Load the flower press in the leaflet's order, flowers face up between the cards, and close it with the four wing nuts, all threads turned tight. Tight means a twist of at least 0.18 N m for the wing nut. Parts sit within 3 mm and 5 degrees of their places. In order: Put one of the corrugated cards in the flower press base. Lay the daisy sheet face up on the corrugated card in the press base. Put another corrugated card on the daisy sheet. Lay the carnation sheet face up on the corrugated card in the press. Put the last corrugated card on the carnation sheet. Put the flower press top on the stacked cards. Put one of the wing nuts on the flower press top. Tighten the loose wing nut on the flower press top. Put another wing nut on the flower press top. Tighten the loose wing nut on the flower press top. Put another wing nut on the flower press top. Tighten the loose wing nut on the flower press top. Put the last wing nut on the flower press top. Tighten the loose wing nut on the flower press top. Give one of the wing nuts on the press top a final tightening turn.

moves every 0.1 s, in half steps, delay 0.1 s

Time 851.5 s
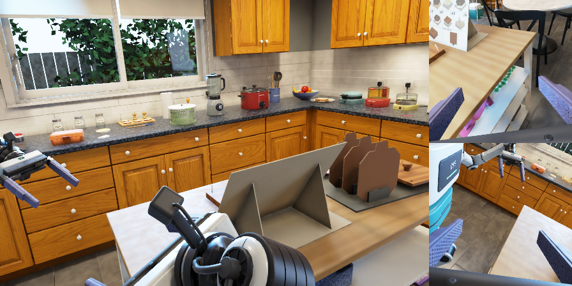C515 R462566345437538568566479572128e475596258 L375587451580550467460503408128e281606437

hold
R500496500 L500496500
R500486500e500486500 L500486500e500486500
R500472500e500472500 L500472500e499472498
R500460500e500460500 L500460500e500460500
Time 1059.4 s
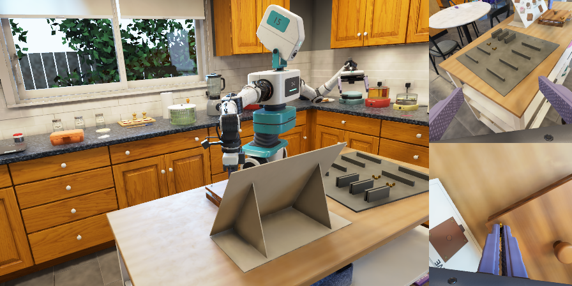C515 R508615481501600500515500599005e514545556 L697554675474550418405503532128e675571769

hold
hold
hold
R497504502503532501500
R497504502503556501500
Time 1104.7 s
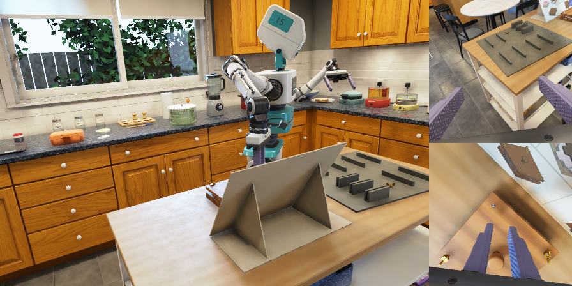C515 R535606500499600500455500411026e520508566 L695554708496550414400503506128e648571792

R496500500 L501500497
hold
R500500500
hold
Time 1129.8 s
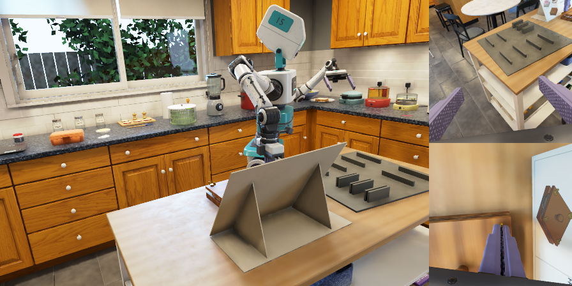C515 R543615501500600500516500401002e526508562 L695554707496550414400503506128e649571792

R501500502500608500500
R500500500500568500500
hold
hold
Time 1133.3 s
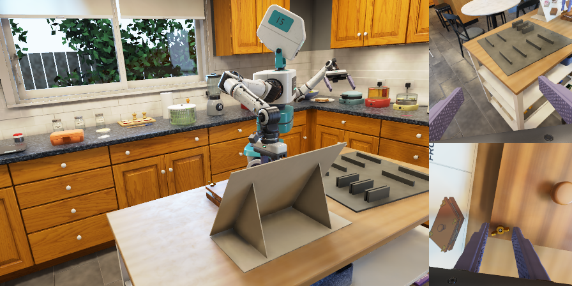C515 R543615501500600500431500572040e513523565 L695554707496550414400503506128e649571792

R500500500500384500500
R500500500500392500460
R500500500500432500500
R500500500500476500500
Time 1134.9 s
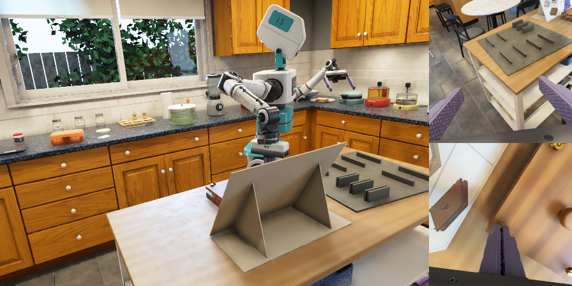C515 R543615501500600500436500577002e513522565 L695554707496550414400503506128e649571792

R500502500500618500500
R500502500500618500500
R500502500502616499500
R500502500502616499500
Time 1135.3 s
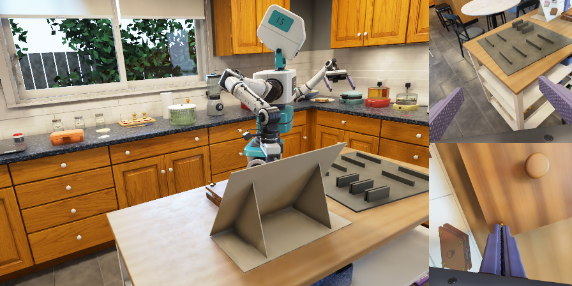C515 R543615501500600500519500598002e515520565 L695554707496550414400503506128e649571792

R500502500500618500500
R498502501500618500500
R498502501500616500500
R501502502500616500500
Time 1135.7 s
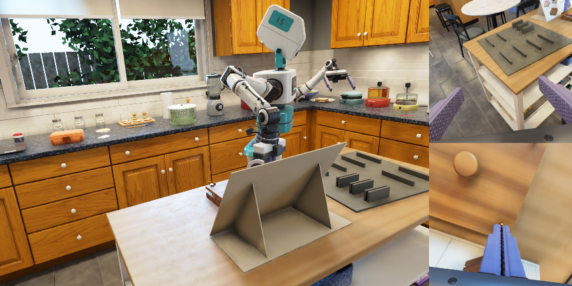C515 R543615501500600500588500547002e517516564 L695554707496550414400503506128e649571792

R501502502500616500500
R501502502500616500500e516478499
R501502502500618500500
R501502502500618500500
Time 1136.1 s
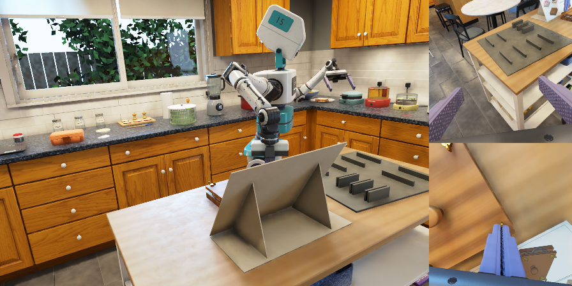C515 R543615501500600500596500472002e520514563 L695554707496550414400503506128e649571792

R501502502500616500500
R501502502500616500500
R501502502500616500500
R501502502500616500500e527476495
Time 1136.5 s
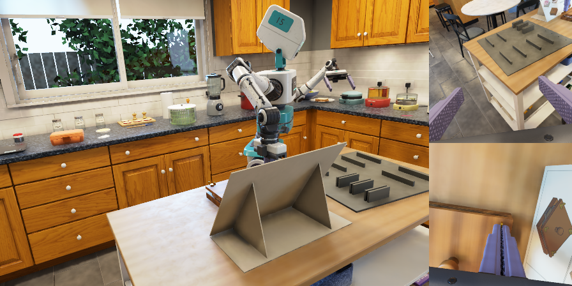C515 R543615501500600500538500408002e524510562 L695554707496550414400503506128e649571792

R501502502500618500500
R501502502500610500500
R500502500500568500500
hold
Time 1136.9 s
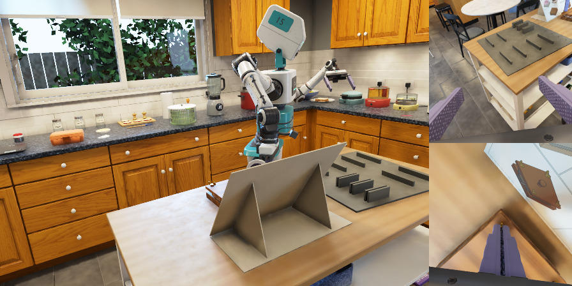C515 R543615501500600500454500411002e529505561 L695554707496550414400503506128e649571792

hold
hold
R500502500500500500538
hold
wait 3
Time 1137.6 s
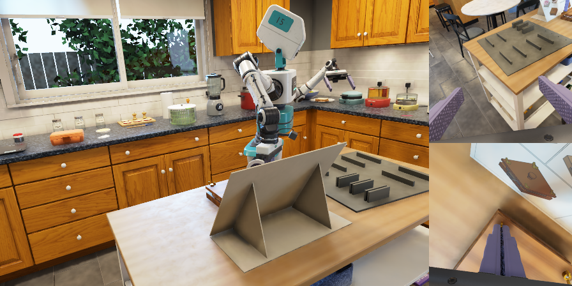C515 R543615501500600500445500416002e530505561 L695554707496550414400503506128e649571792

hold
hold
hold
R500498500500474500500
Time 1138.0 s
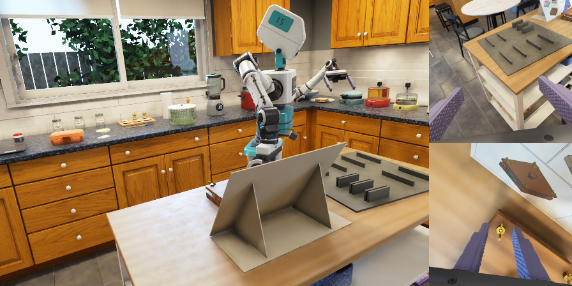C515 R543616501500600500445500416040e530505561 L695554707496550414400503506128e649571792

R500500500500426500500
R500500500500394500500
R500500500500386500500
R502500499500386500500
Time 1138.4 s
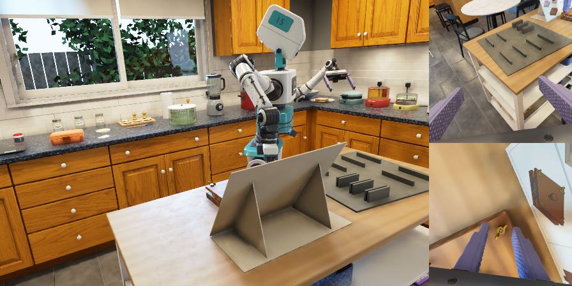C515 R543615501500600500512500401040e525508562 L695554707496550414400503506128e649571792

R500500500500386500500
R500500500500384500500e484514505
R500500500501384502500
R500502500501386502500
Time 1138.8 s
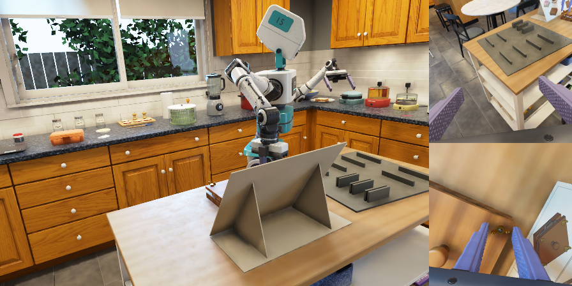C515 R543615501500600500584500446040e521512563 L695554707496550414400503506128e649571792

R500500500500386500500
R500500500500410500460
R500500500500458500500
R500500500500490500500
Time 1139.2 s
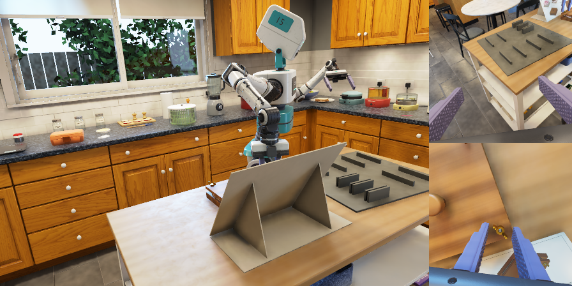C515 R543615501500600500600500505040e518515564 L695554707496550414400503506128e649571792

hold
hold
R500500500
hold
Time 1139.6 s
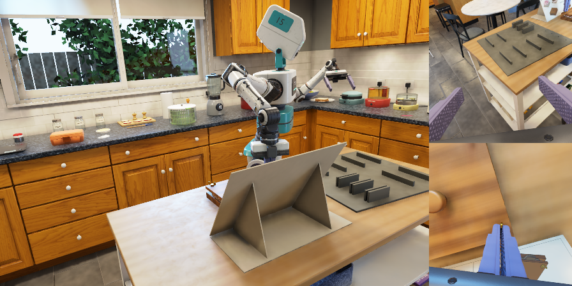C515 R543615501500600500600500505002e518515564 L695554707496550414400503506128e649571792

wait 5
R500500500500500500505
R500500500500508500500
R500502500500548500500
R500504500500586500500
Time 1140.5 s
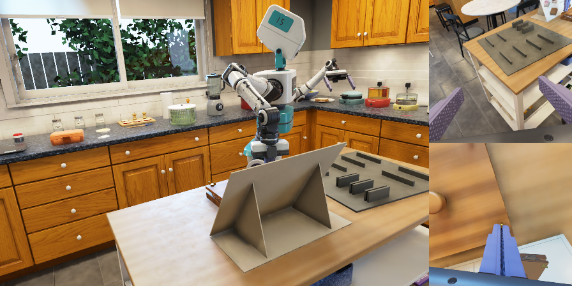C515 R543615501500600500600500503002e518515564 L695554707496550414400503506128e649571792

R500506500500566500500
hold
R500506500500506500500
hold
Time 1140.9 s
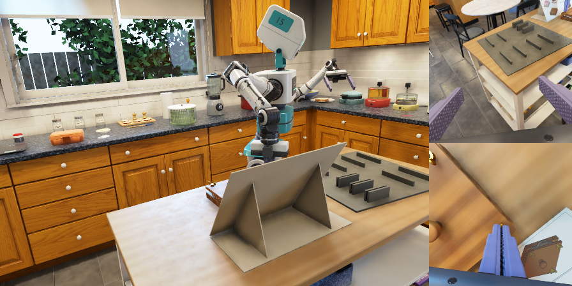C515 R543615501500600500593500462002e520513563 L695554708496550414400503506128e649571792

hold
hold
R500506500500550500500
R500506500500592500500
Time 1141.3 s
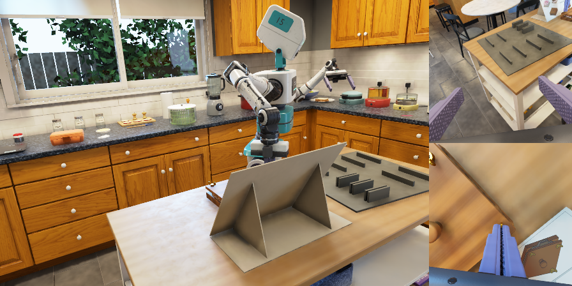C515 R543615501500600500586500449002e520513563 L695554707496550414400503506128e649571792

R500506500500568500500
R500506500500526500505
hold
hold
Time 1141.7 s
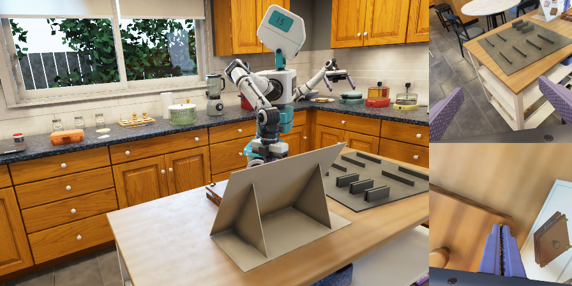C515 R543615501500600499568499426003e522511563 L695554707496550414400503506128e649571792

hold
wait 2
R500506500502552499500
R500506500502594499500
R500506500501570502505
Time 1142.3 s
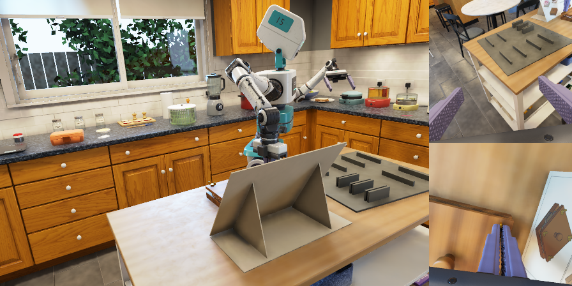C515 R543616501500600500539500408005e523510563 L695554707496550414400503506128e649571792

hold
R500506500500508500505
Re506496499
hold
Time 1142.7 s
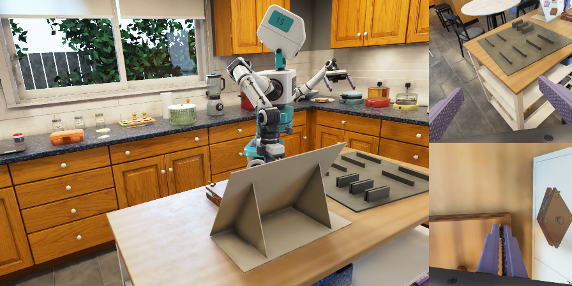C515 R543616501500600500529500404006e524510562 L695554707496550414400503506128e649571792

hold
R500506500500532500500
R500506500500556500500
R500504500500544500505
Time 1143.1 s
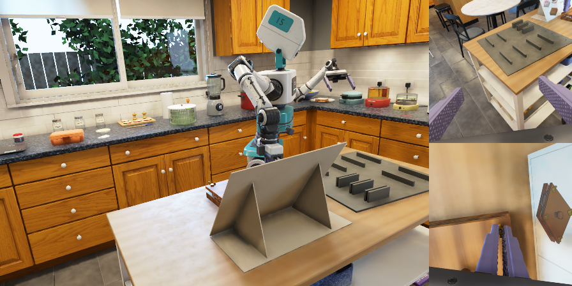C515 R543616501500600500516500401007e525509562 L695554707496550414400503506128e649571792

hold
hold
hold
hold
hold
